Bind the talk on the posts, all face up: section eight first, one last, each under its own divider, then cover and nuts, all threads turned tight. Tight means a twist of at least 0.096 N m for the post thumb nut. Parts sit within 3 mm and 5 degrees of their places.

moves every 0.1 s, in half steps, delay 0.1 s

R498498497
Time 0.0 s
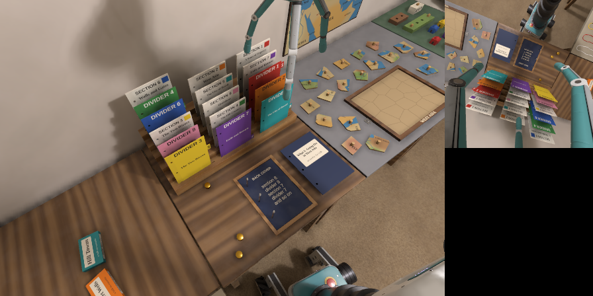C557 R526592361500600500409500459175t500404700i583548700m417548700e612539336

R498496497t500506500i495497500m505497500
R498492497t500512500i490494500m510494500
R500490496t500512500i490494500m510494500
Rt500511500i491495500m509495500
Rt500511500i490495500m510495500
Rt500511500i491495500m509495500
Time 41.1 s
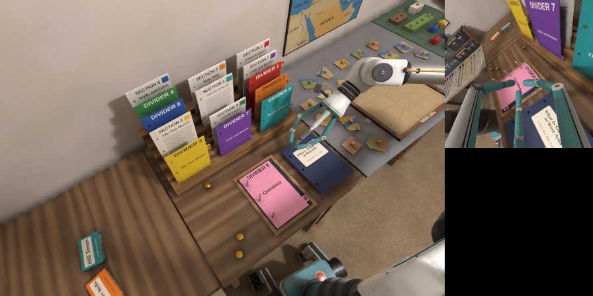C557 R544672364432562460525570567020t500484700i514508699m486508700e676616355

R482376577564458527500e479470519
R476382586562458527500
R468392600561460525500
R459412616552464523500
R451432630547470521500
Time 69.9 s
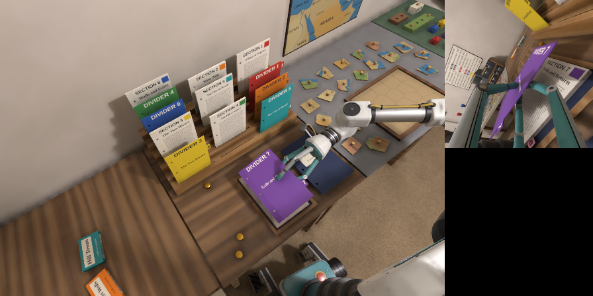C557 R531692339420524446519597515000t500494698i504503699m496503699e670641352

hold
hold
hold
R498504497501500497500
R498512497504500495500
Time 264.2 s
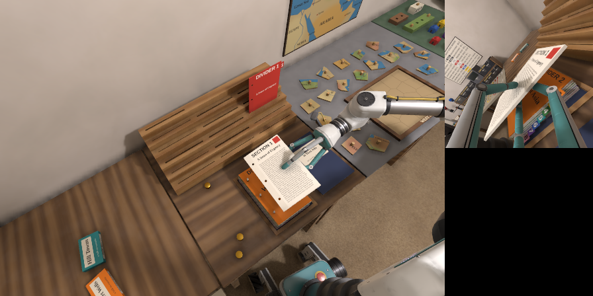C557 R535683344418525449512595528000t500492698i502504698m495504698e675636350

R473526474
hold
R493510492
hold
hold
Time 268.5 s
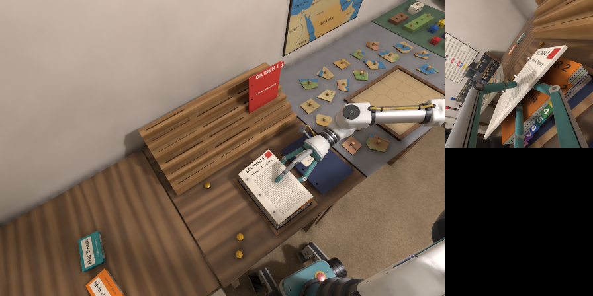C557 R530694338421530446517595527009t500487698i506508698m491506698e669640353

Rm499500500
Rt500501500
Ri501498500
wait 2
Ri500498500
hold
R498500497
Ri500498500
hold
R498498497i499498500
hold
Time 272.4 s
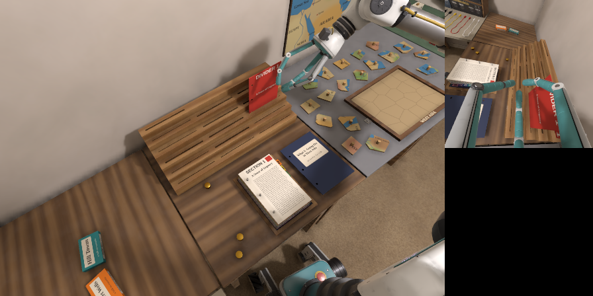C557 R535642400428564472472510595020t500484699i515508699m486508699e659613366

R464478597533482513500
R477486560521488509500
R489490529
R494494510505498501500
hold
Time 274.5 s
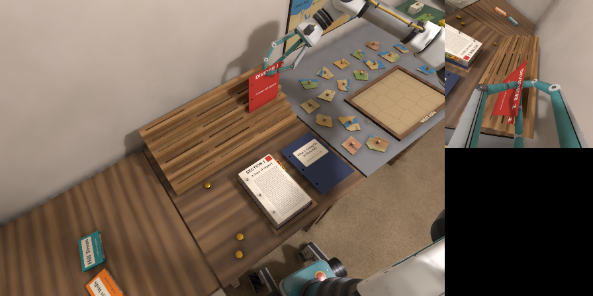C557 R526648421426563476459487590006t500492700i509506699m492505700e643617372

Ri496497500
Rt500503499i499498499m503498499
Rt500511496i490493495m512493495
Rt500518493i481488490m521487490
R498494497t500522490i475485486m526485486
R498474497t500521491i476485487
R498444497
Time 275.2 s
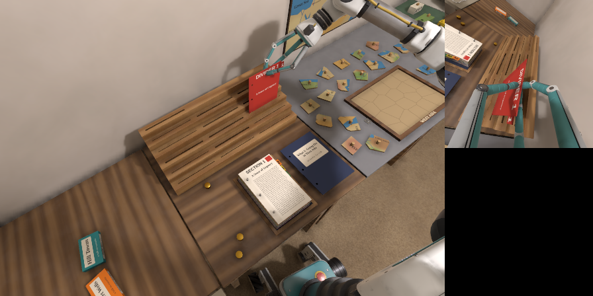C557 R526648421426563476459487590000t500494699i504504699m496504699e643617372

R500402496
R498374489
R493386456e511456498
R487422413e536472491
R481474375
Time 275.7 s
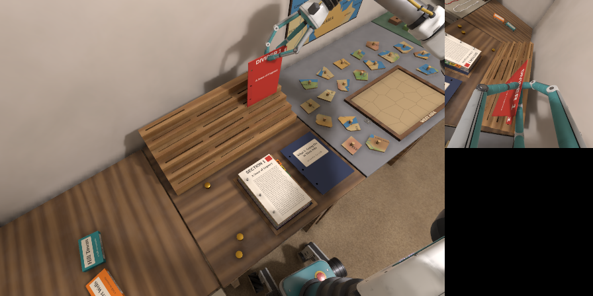C557 R526633420426563476459487590000t500494698i504504699m496504699e642610373

R478512351
R475536341
R476544338
R483548339498500501500e557518474
R489548342497500499500
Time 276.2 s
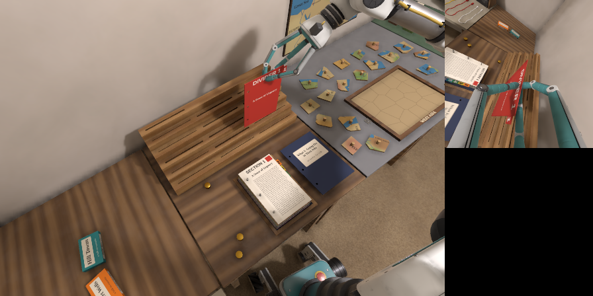C557 R522631394426563476459486590000t500494698i504504699m496504699e654611369

R502548351496500498500
R511548364495498499500
R512544398495498499500
R509542432
R503538466
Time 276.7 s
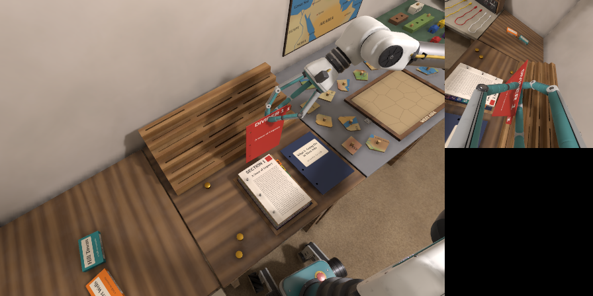C557 R522641364427564476460488591000t500494698i504504699m496504699e663614364

R500534484t500515494i482489491m518488491
R499522494t500505498i494496497m506496497
Rt500499500i501500500m499500500
Rt500499500i501500500m499501500
Rt500499500i501501500m499501500
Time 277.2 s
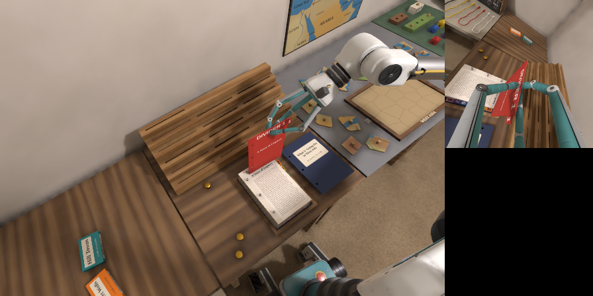C557 R523648357427563474459490591001t500493699i505505699m495505699e665617363

hold
R499500498
R501508497497500506500
R503522501492498514500
R508544502484496528500
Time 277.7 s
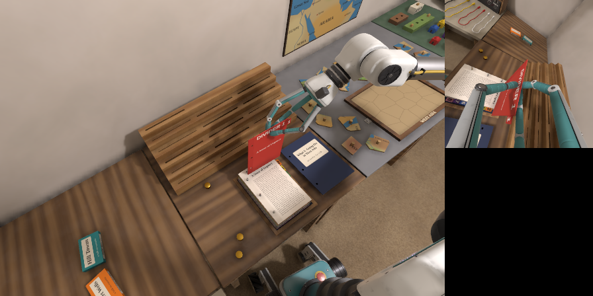C557 R523649358427563474459490591004t500492699i506506699m494506699e665617362

R512564505475494540500
R513580506471494549500
R514586508469496555500
R512588509469496558500
R511582507469496555500
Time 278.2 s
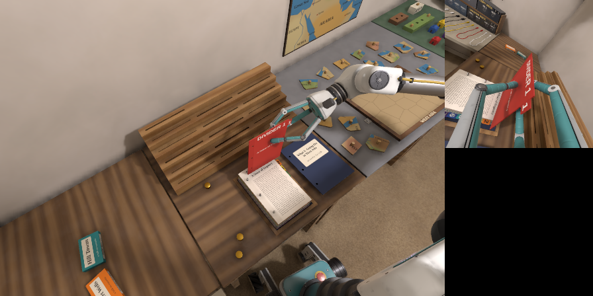C557 R524660358414535462458494590004t500492699i506506699m494506699e672631355

R507566505476496546500
R505544501482498533500t500501501i499497500m501497500
R503524498t500503501i497496500m503496500
Rt500499500
R499502498499500503500t500502499i498498499m501498499
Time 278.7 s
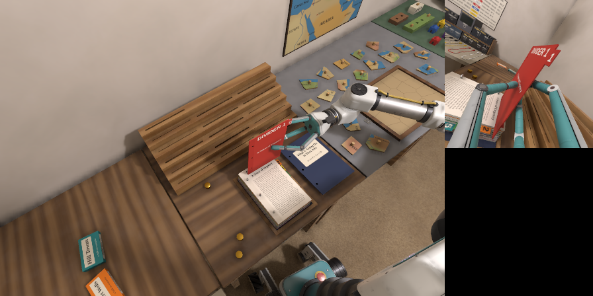C557 R526671359410502457457497590003t500491700i506504700m495504700e670651347

Rt500510496i489494495m510494495
Rt500518493i480489490m519489490
Rt500522491i475485486m524485487
hold
R500498496
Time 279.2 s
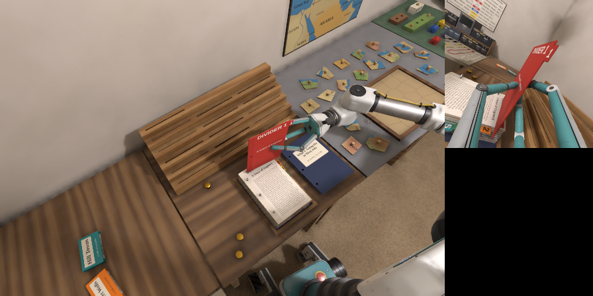C557 R526671359410500457457497590000t500493699i505503699m497503699e669652346

R501490495495500496500
R502484492490500490500e509494495
R507488484474500478500e515488494
R510498478456502468500e521476497
R515508470444504459500
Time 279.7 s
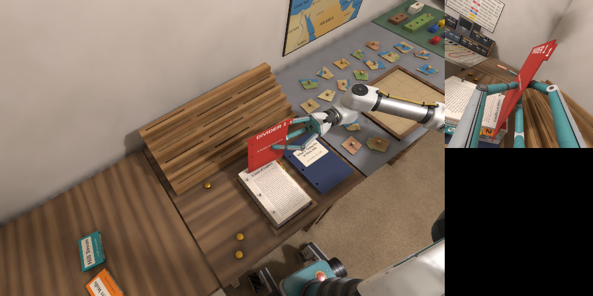C557 R526670359410502457457504590000t500494699i504503699m497503699e671651346

R515512470436504454500
R517514469435504452500
R517516469434504450500
R517518469434504450500
R515520470434504450500
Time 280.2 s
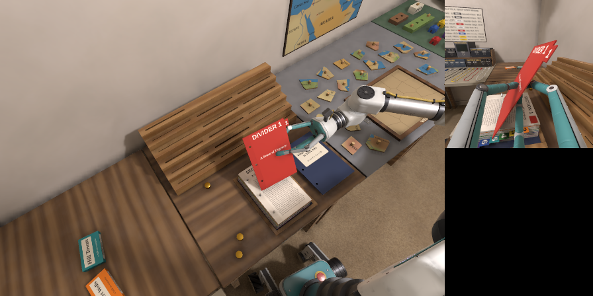C557 R530673353411512456469554578000t500494699i504503699m497503699e675643347

R515524470432504451500e504468514
R515524470433504453500
R515524470435504452500
R511524468435504452500
R497524463445502458500
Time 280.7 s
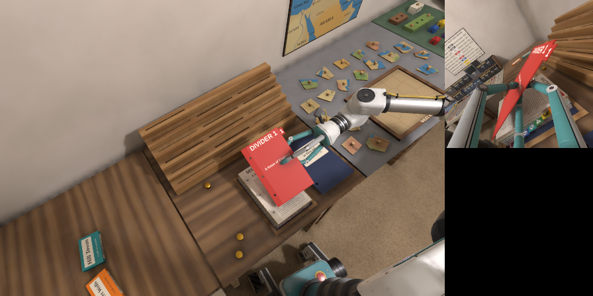C557 R534679347415521451497590543000t500494699i504503699m497503699e676636350

R479524459455502466500
R473526465474500478500
R474526476487500489500
R485518486
hold
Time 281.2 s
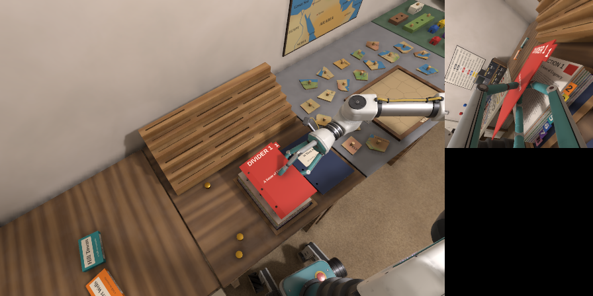C557 R531685340420524445519597515000t500494699i504503699m497503699e671637353

hold
hold
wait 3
R499504498499502498500
R501510497
R501516497496502498500
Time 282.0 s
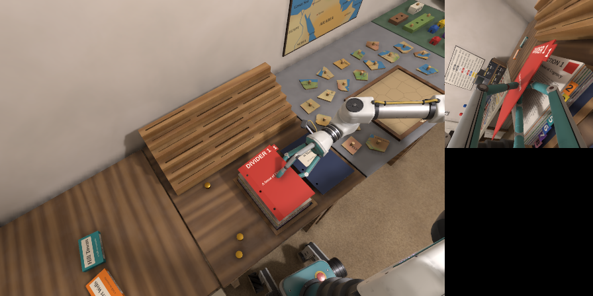C557 R531687339420524445519597514000t500494699i504503699m497503699e671638353

R501518497496500498500
R499516498496500498500
R498514497
R498512497
R498512497
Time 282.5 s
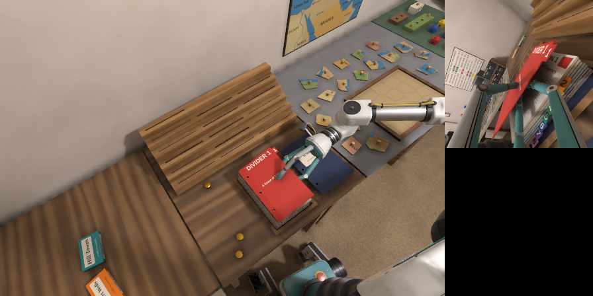C557 R531690339420524445521597512000t500494699i504503699m497503699e670640353

R498512497
R499512498
R499510498
hold
hold
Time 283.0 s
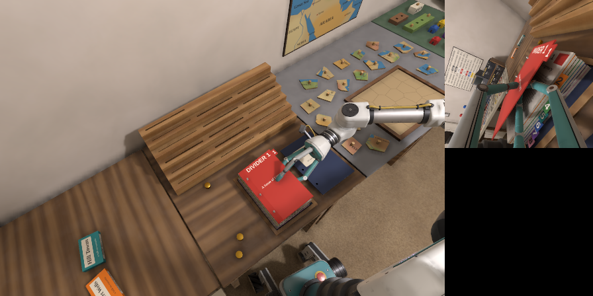C557 R531693339420524445521597512000t500494699i504503699m497503699e669641353

hold
hold
R498492497503500494500
R497486495507500489500e504468511
R497480495510500485500
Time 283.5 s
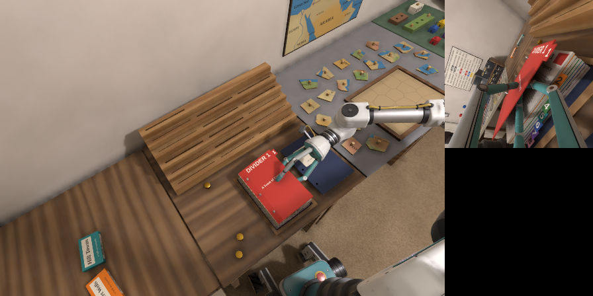C557 R531693339420525445522597513000t500494699i504503699m497503699e669641353

R497480495510500485500t500515494i482489491m518489491
R498486497507502489500t500505498i494496497m506496497
R498492497t500499500i501500500m499500500
Rt500499500i501500500m499500500
Rt500499500i501501500m499500500
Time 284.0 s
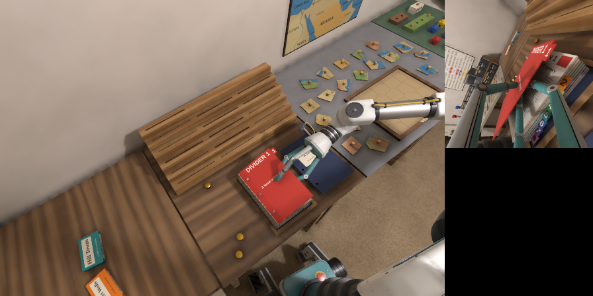C557 R530691339422535447530594518002t500492699i506504699m496504699e670634355

Rt500498500i501501500m498501500
Rt500495500i505502500m494503500
Rt500495500i505502500m492503500
Rm495502500
Rm498500500
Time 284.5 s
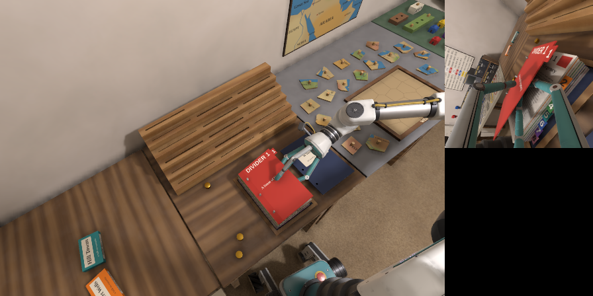C557 R530691339422535448530594518014t500486699i511507699m488508699e670634355

Ri501500500
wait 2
R509498504504500495500t500498500i502501500m498501500
R520500511507500489500
R534500519513500483500
R544502523516500479500
R547502526519500477500
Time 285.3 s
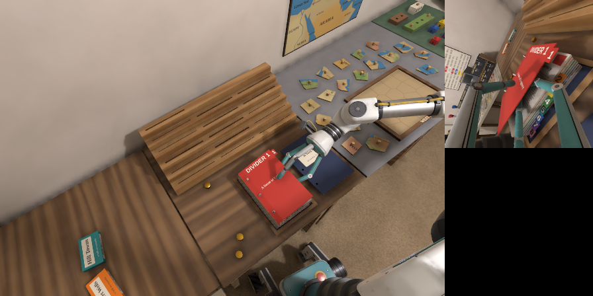C557 R533692341424540449534592521020t500484699i514508700m486509699e671631355

R548502527519500477500
R552494530515500482500
R551478533511500487500
R539446528
R524418521506496494500e518458492
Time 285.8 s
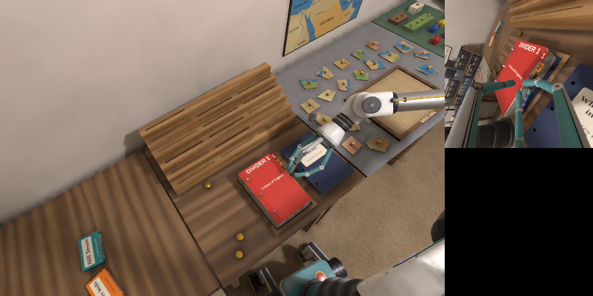C557 R544693348431556454546583531020t500484699i514508700m486509699e677623353

R510418513521478488500e492456514
R504434511539458480500
R503460510556440472500
R505478509564430467500
R507490505569426464500
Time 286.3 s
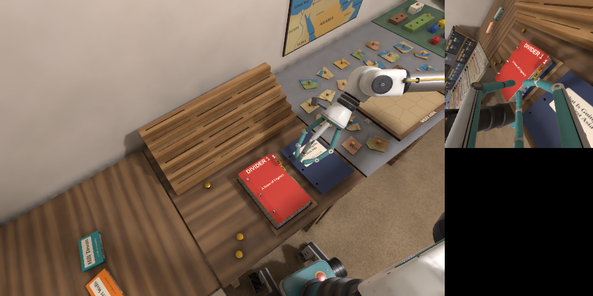C557 R549680351445570455546570554020t500484699i514508699m486509699e674615356

R508494502571426463500
R508498502570424466500e409460550
R510498501569422467500
R512502500561414474500
R514506501552404482500
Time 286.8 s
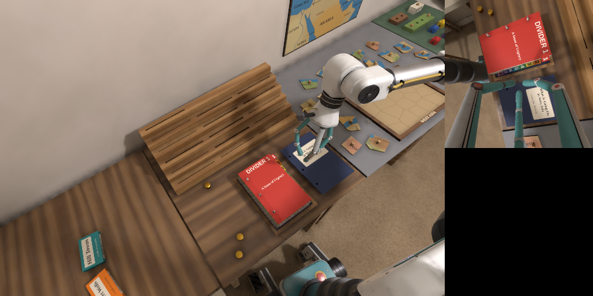C557 R554681354486597479515523596020t500484699i514508699m486509699e655608368

R516512504534390492500
R517516506520378498500e506502499
R518518508509372499500e519504493
R518518508503370501500e524504490
R517518506501368502500e528506488
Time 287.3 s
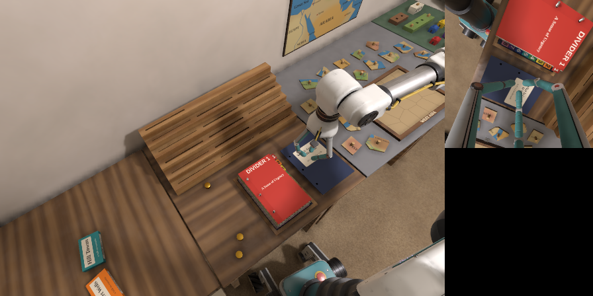C557 R558684357499600500441499581020t500484699i514508699m486509699e649606371

R517518506501368502500e528506488
R517518506501368502500e528506488
R517518506501370502500e526504489
R514516508501380502500
R513514506503394501500
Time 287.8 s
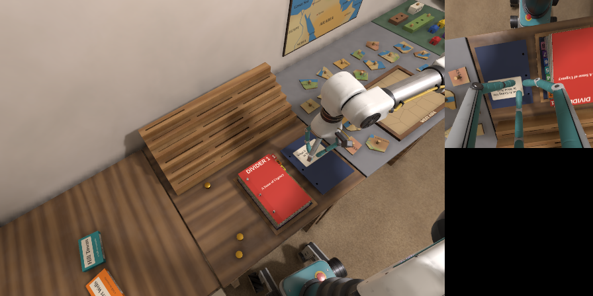C557 R562688359498600499400498500020t500484699i514508699m486509699e654607369

R509510504503418501500
R505506501500442500500
R502502499500468500500
hold
hold
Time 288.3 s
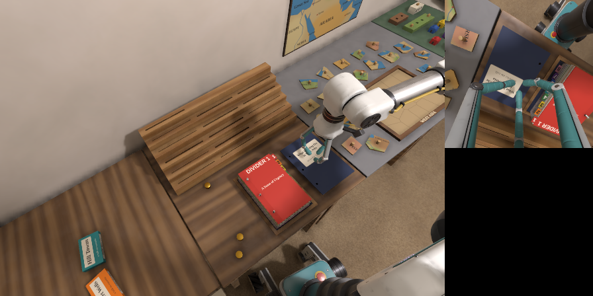C557 R564691360498600498416497446020t500484699i514508699m486509699e656608368

hold
hold
Rt500494502i505503502m495502502
Rt500467505i528516504m472516505
Rt500441502i561535498m439535499
Rt500422489i577544484m429541488
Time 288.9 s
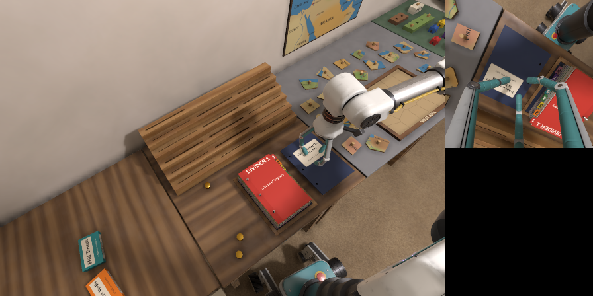C557 R564691360498600498417497445044t500471702i524514702m476514702e656608368

Rt500432480i562535478m439535478
Rt500457482
hold
hold
hold
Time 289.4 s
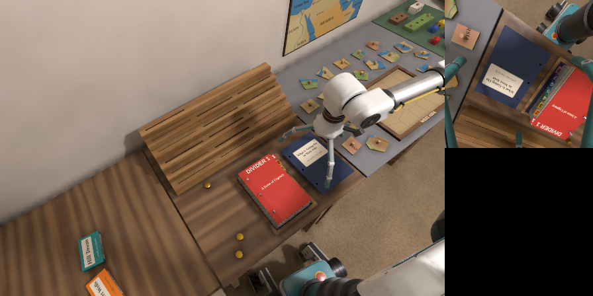C557 R564691360498600498417497445175t500376683i607561682m393562683e656608368

R501514497
R501534497
R501566497
R499586498
R499590498e496542498
R498576497
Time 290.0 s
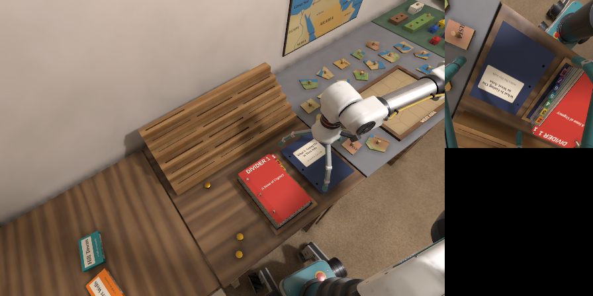C557 R564700360498600498417497445175t500376683i607561682m393562682e655613368

R498556497
R500540496
R501524497
hold
hold
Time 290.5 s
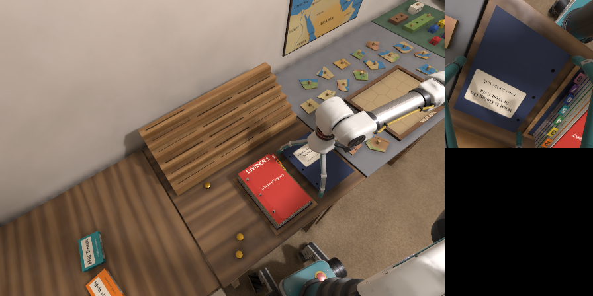C557 R564712360498600498417497445175t500376683i607561682m393562682e654619368

R499498498
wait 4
R499496498
hold
hold
R499498498t500506502i495497502m505497502
hold
Rt500506503i495497503m505497503
Rt500505504i495497505m505497505
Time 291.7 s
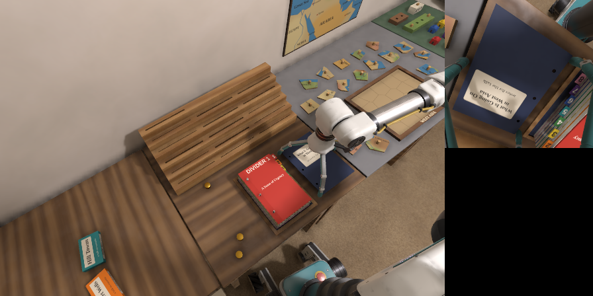C557 R564712360498600498417497445175t500382685i603559684m397559684e654619368

Rt500505504i495498505
Rt500507504i495498504m505497504
Rt500502501i494497505m506496505
Rt500501500i495496504
Ri494495505m506496505
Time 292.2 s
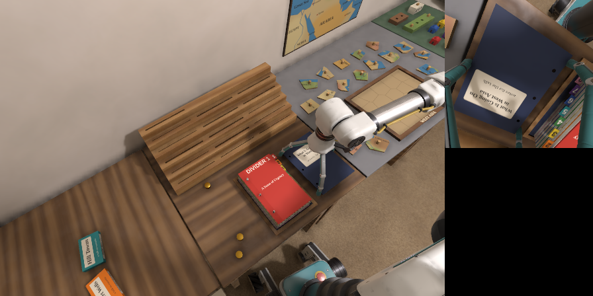C557 R564712360498600499417497445175t500387689i597557689m402557689e654619368

Ri494495505m507495505
Ri494495504m507495505
Ri493495505m507495505
Ri492494505m507494505
Rm508494505
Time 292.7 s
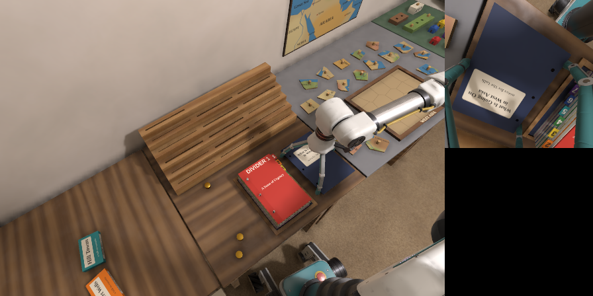C557 R564712360498600498417497445175t500384687i593555694m407555694e654619368

Ri491493505m509493505
Rm510493504
Ri492494504
Ri492494503
Rm505495503
hold
Ri495495503
Rm506494503
hold
Ri494495503
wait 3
Rm502497501
hold
Rt500506502i496496502m504495502
Rt500510505i490492505m511492505
Rt500514506i484488506m517488507
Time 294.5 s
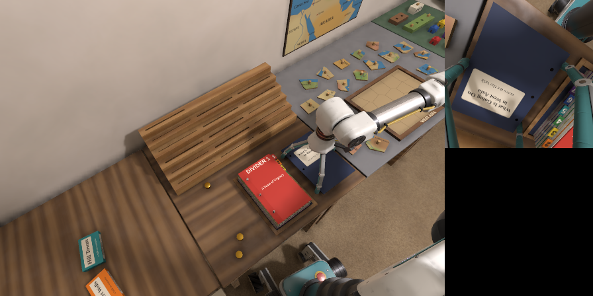C557 R564712360497600498417497445175t500383687i588553696m411553696e655619367

Rt500515507i482487507m518487507
hold
hold
R501492497t500514506
R501476497
R499448498
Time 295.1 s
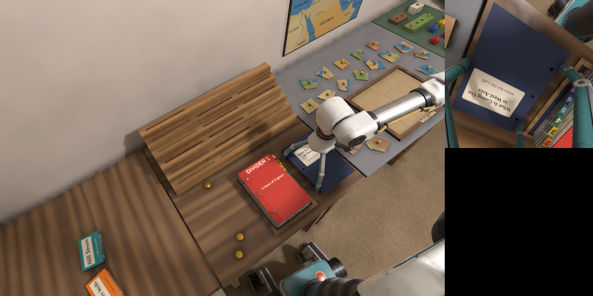C557 R564712360497600498417496445175t500384687i582552698m418552698e655619367

R496420498
R488392491i494490503m507489503
R476384482e485440511
R443408461
R410446441
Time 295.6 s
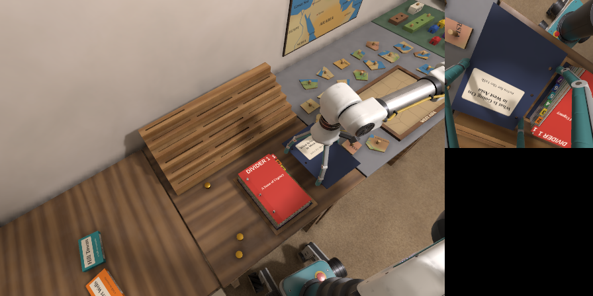C557 R563696359497600499417497445175t500384687i578551700m423551700e655611368

R389482424
R378496418i492489503m507489503
R378500418e356506523
R385502421
R411508438
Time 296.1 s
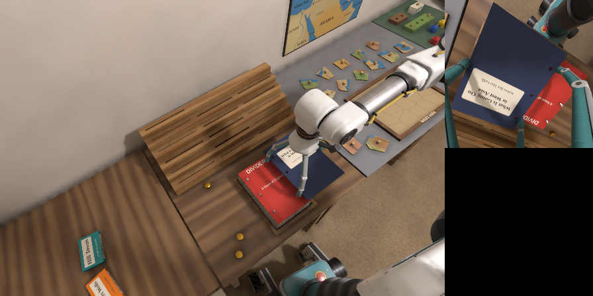C557 R541690346498600499417498445175t500384687i576551700m423551700e629609375

R444514459
R472512479
hold
hold
hold
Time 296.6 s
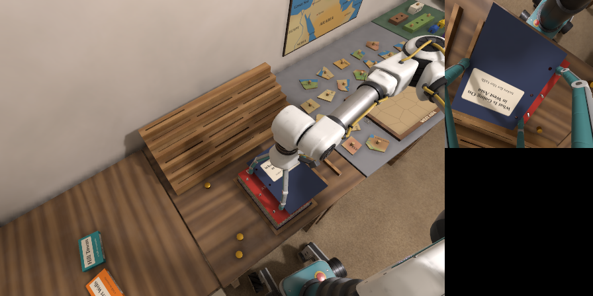C557 R529692337498600498417498445175t500384687i576551700m423551700e614611376

hold
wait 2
R487502489501500502500
R473504481499500503500
R460508470499500505500
R454510469499502505500
